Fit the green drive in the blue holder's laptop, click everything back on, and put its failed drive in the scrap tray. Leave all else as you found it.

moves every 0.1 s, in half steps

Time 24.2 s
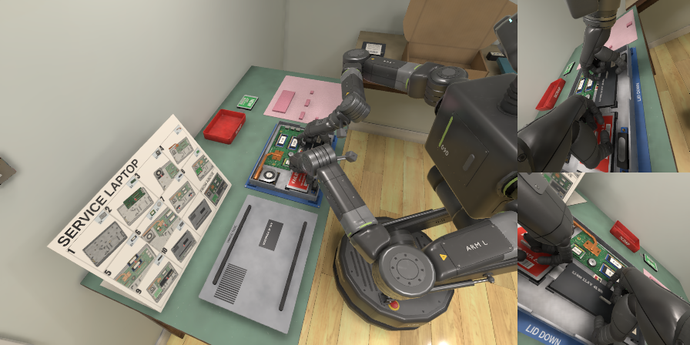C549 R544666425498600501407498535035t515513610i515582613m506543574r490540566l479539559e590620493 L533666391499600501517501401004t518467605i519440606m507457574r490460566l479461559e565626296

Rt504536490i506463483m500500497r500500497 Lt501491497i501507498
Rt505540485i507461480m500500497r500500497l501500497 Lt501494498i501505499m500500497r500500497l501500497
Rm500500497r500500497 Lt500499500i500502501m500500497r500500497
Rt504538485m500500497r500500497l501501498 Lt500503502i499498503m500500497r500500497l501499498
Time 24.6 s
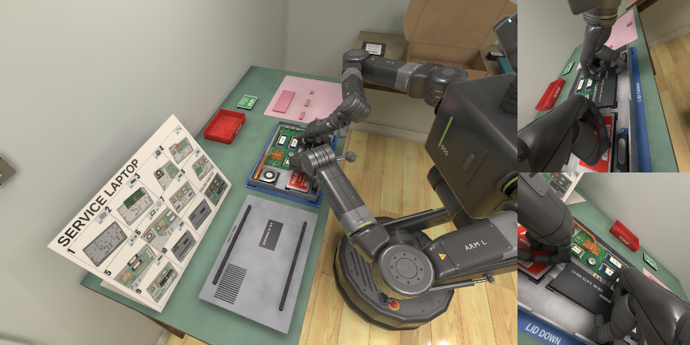C549 R545666426498600501407498536031t515516611i517581612m506544570r490540562l479539556e589620492 L533666392499600501517501401000t518459602i519445603m507456570r490460562l479461556e565627296

Rm500500497r500500497l500500498 Lt500504503i499497504m500500497r500500497l500500498
Rt505537486m500500497r500500497l500500498 Lt500505503m500500497l500500498
Li499496504m500499498r500499499l500499498
Rm500500497r500501498l500501498 Lt500505503l500499500
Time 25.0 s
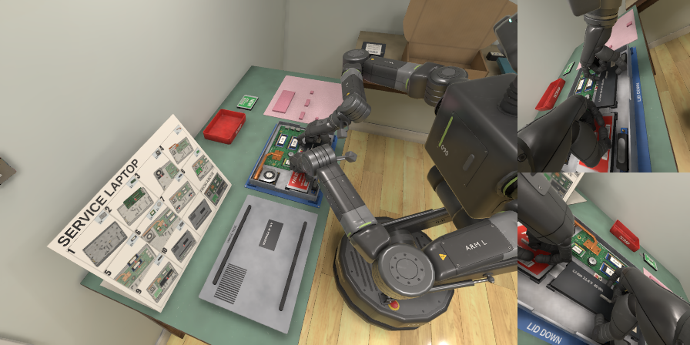C549 R545666425499600501407498536031t515517610i517582612m506544567r490540559l479540554e589620492 L533666392499600501517501401000t518461603i519444603m507456566r490460559l479460554e565627296

Lt500505503i499496504m500500502r499499501l500500501
R499496498 Li499496504m500501503r499500502l500501502
R499494498m500501498r500501498l500501499 Lm500501503r500500503l500501502
R499490498 Lt500505503m500500503
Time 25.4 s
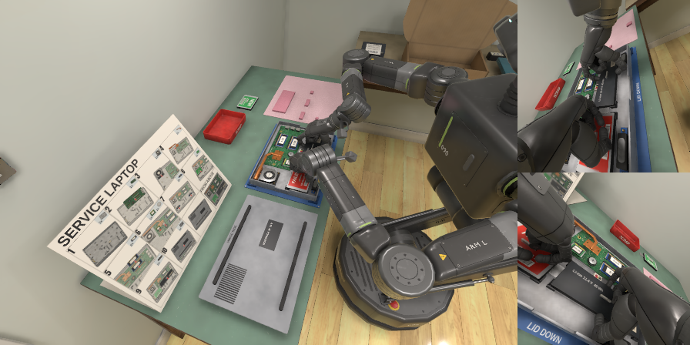C549 R545666425499600501407499536031t515517610i517582612m506544564r490541557l479541552e589620492 L533666392499600501517501401000t518462603i519444604m507457569r490460561l478460556e565627296

R499486498 Lr500500502l501500502
R499484498r499502499l500501499 Li499495504
R498482497 Lm500500501
R498478497 Lr500500501
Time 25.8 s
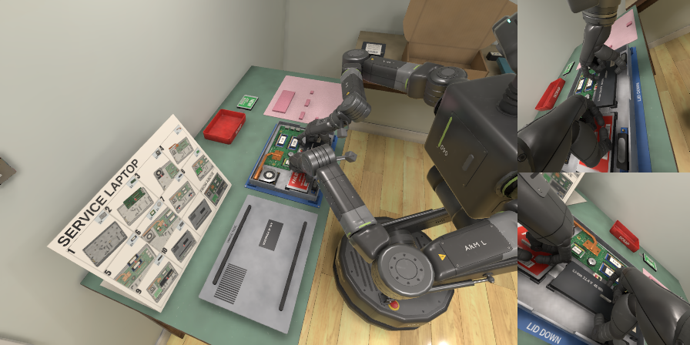C549 R545665425498600501407498536031t516517611i517583612m506545563r490543556l478542551e589620492 L533666392499600501516501401000t518463603i519443604m507456571r490459563l479460557e565627296

R501484497
R502488499 Lm499500501
R502490499
R502492499 Lm500500501
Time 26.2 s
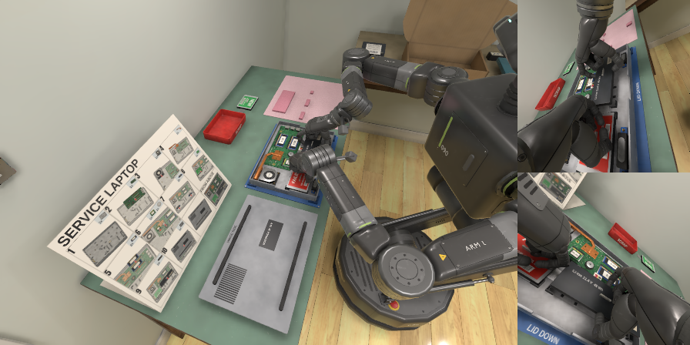C549 R544662425498600501407498536031t515518611i517584612m506545563r490543556l478542551e589619492 L533666391499600501516501401000t518463603i519443604m506457572r490459564l479460558e565627296

R502494499
hold
hold
R499468510t505533486i505460483 L504484495
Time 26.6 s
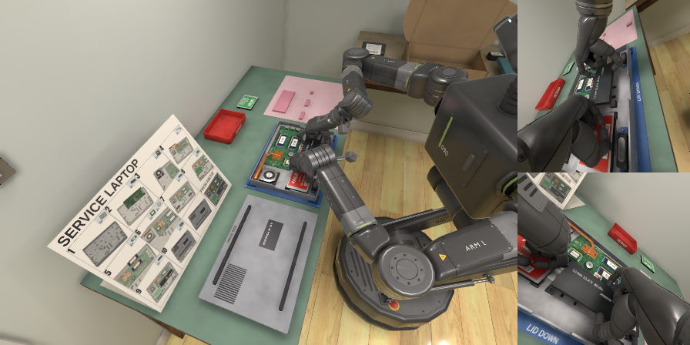C549 R544662425498600501407498535031t515518611i517584612m506545563r490543556l478542551e589619492 L533666391499600501516501401000t518463603i519443604m507457572r490459564l479460558e565627296

R494444526t505531488i505462485 L503454494t499505503i498495504r500500501l500500501
R488448558t504530489i504463486 L500430488500498500500t499505502i499495502m500500501
R485474585t503529490i507464488e578472550 L498432476500494500500t499505500i499496500m500500502r500500502l500500501
R479488600t502528490i501464486e589476550 L489452446500484500500t500504500i500497500l500501501e509472456
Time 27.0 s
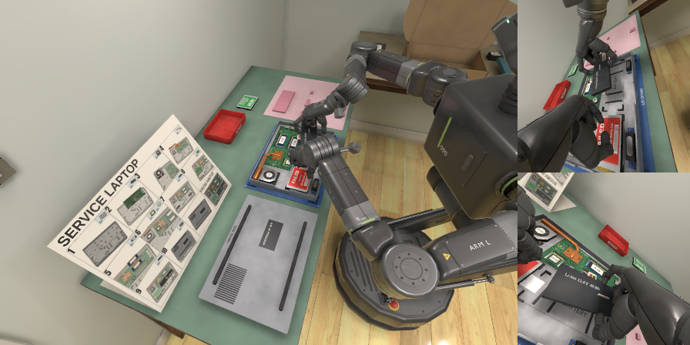C549 R541654437498600501407498535029t512519610i534581612m506545563r490543556l478542551e599613500 L533655389500600500518500402008t517469606i518436608m507457573r490459565l479460559e564621294

R479494603t508527490 L481474419501474502500i500498500e522482430
R478496601t511527491i495465486 L475490401503470501500e530494420
R478498601t506528491i506467489 L473498398503468501500e535500422
R476496602 L474500399501470502500
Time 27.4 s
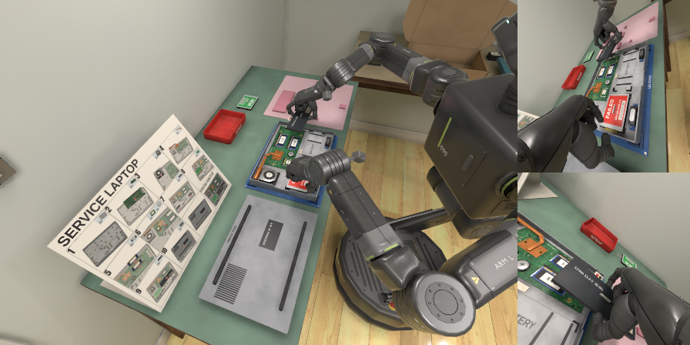C549 R536654459498600501406498535032t519517610i517583612m506545563r490543556l478542551e616610507 L528652370499600501538502408011t517472606i518435608m507457574r490460566l478461559e570619278

R477496604t502528491 L474498399500470500500
R478498605500500500500 L476498398500468500500
R479496603 L476500398501470502500
R479496603 L475500397501470502500
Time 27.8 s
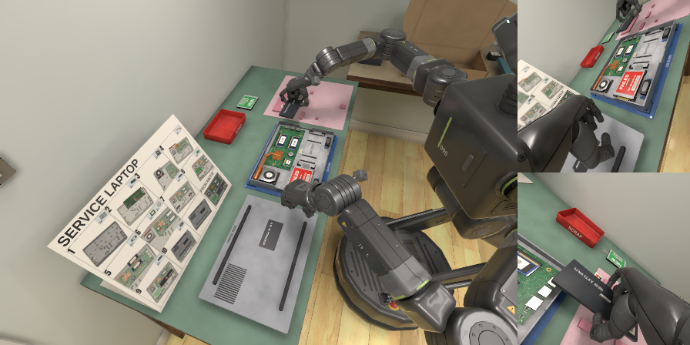C549 R531654482499600500406499535032t519516610i516582612m506545563r490543556l478542551e625609509 L522652349498600502558503419011t517472606i518434608m507457574r490460566l478461559e580619264

R479496600 L474500399500470500500e544492452
R477500599 L475498401501470502500e544488456
R477506596 L474498399501468502500
R486524568 L476500398501468502500
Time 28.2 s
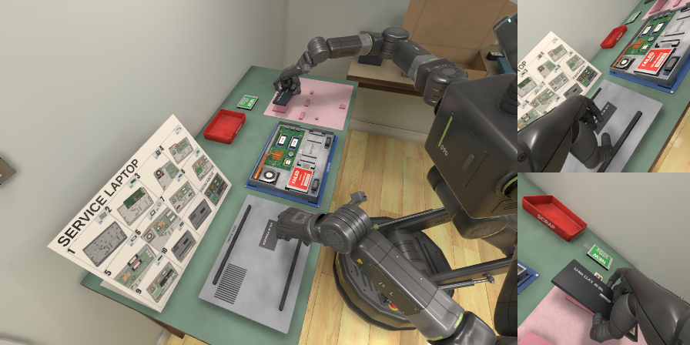C549 R525655503499600500406499535032t519516610i516582612m506545563r490543556l478542551e627608509 L517652327497600502575504434011t517472606i518434608m507457574r490460566l478461559e590617254

R494542534t501528491 L476500398503470501500
R499552510 L475498397501470502500
R500548500 L474498399500470500500
R502536496 L474498399500468500500
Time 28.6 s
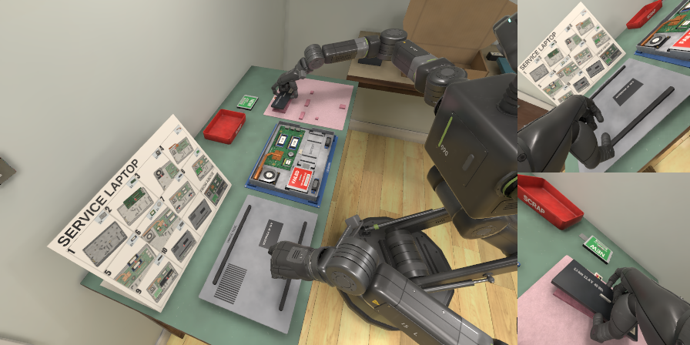C549 R524665508499600501406499535032t518516610i516582612m506545563r490543556l478542551e626609509 L511652306496600502588505452011t517472606i518434608m507457574r490460566l478461559e597617248

R503522498 L478500406501470502500
R502508499 L488500440501482502500
R503502498 L496498477e504492495
Rt501528491
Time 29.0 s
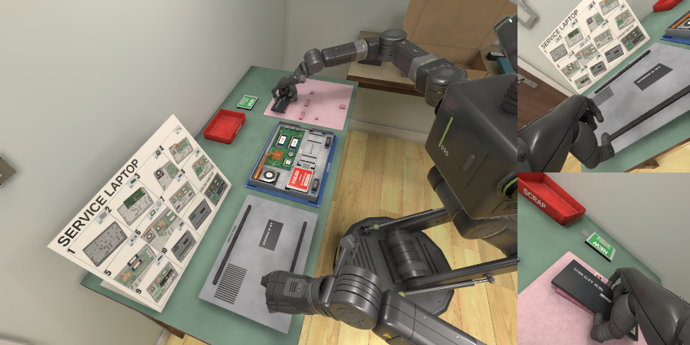C549 R524668508498600501406498535032t518517610i516582612m506545563r490543556l478542551e626610509 L508652293495600502594506465011t517472606i518434608m507457574r490460566l478461559e601616246

hold
Rt500521494i503474493
R503498498t500507499i501491499
R503492498t500500501i500500501
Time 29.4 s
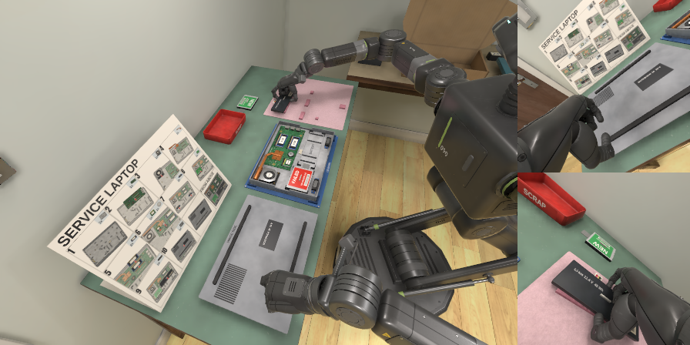C549 R524668508498600501407498535032t517516610i515583613m506545563r490543556l478542551e626610509 L508652293495600502594505465011t517472606i518434608m507457574r490460566l478461559e601616246

Rt500499503i500501502
Rt500499504i501501504
Rt501499504i501501504
Rt499497507i500504507m500500502r500499501l500499501
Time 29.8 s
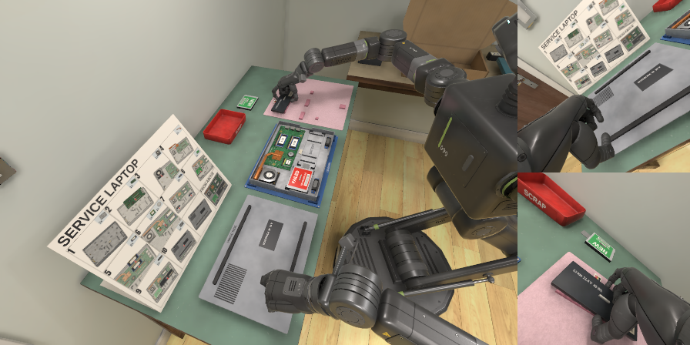C549 R524667508498600501406498535037t517513614i516586617m506545563r490543556l478542551e626610509 L508652293495600502593506465011t517472606i518434608m507457574r490460566l478461559e601616246

Rt499495506i499503506m500499506r500499502l501497503
R500494500m500500506r500498506l501497504
R502472499t499496502i500499500m500500506r500499504l501499505
R502448496m500500505r500497504l500500503
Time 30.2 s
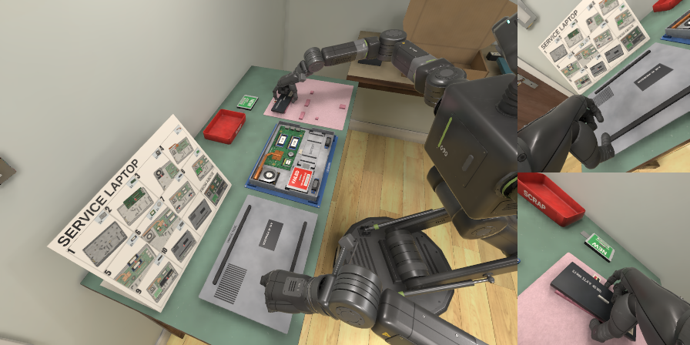C549 R524665508499600501406498535043t516508620i515588622m506544570r490541561l478539555e626610509 L508652293495600502594505465011t517472606i518434608m507457574r490460566l478461559e601616246

R502432487t499498500i500499499m500499504r500499505l500500502
R502432471t500501497i500497496m500500503r500500505l501500503
R503452441t500506490i500492488
R504476412501502502500t501511486i501489487m500500501
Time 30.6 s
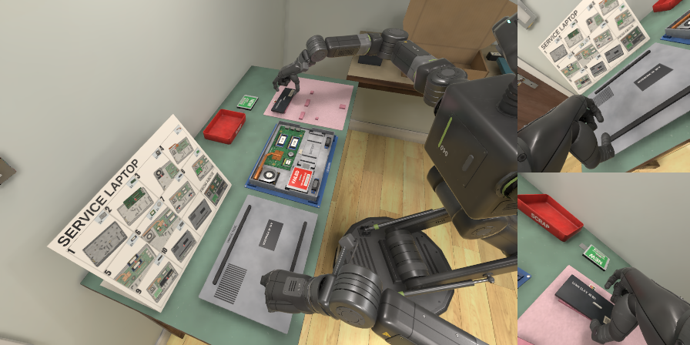C549 R525653501498600501407498535038t516510617i515583616m506544574r490540566l479539559e626609509 L508652293495600502593505465011t517472606i518434608m507457574r490460566l478461559e601616246

R504490396t501511489i502490491
R505496393500502500500t501510495i502490497e466502494
R505498393500502500500t501510499i501490500e458498492
R507498392501502502500t501509500i501489500e455504489
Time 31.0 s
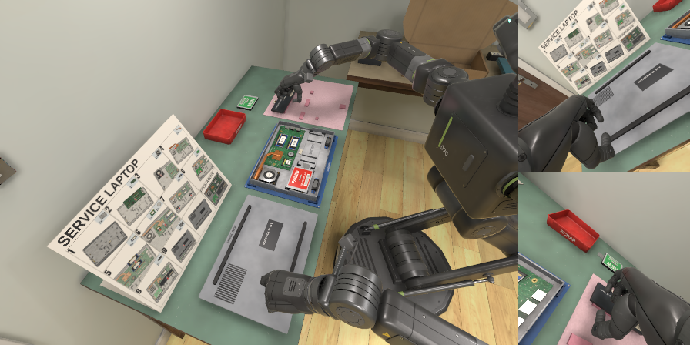C549 R525652479497600501407497537018t517524607i517569608m506544575r490540566l479539559e619609508 L508652293495600502594506465011t517472606i518434608m507457574r490460566l478461559e601615246

R505500393501502502500i500495500
R505500393500502500500t500504500i500496500
R505498393500504500500t500499500i501497499
R506498395t500504497i502489495m500500498r500500498l500500499
